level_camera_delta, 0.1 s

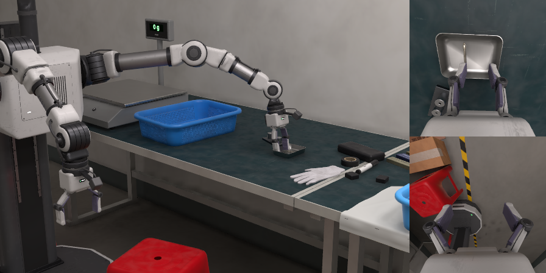R -333 639 1422, 0 100 0, -71 0 -71, 96. L 274 672 2092, 14 98 -14, -71 0 -71, 44. Camera 694, 0 29 96, 100 1 0

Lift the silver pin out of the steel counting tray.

R500500500500500500500 L485500500505500506501
